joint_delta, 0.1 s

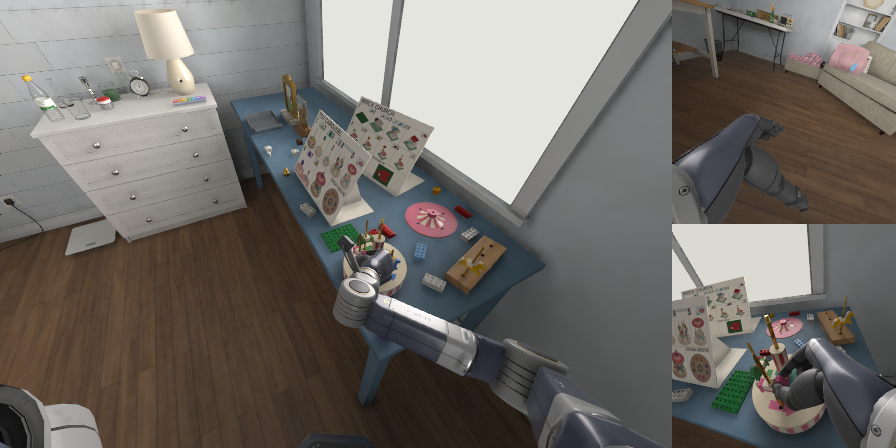R joints 21 40 -87 92 -21 -90 146, 555 -48 911, 69 31 -65, 45 -89 5, 1, tips 16 36 124, 17 57 125, 6 45 63, -10 43 56, -22 41 51. L joints -42 -37 2 67 -28 -84 -134, 46 439 628, 37 67 -65, 87 -49 0, 96, tips 15 12 123, 21 -106 124, 4 -106 125, -13 -107 122, -28 -104 102. Torso joints 606. Base. Head 3 45. Camera 113 5 1470, 71 4 -71, 5 -100 0

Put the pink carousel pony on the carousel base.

R503499503503506502496499t501511497i501489496m500500500r500499500l501500500 B500500500
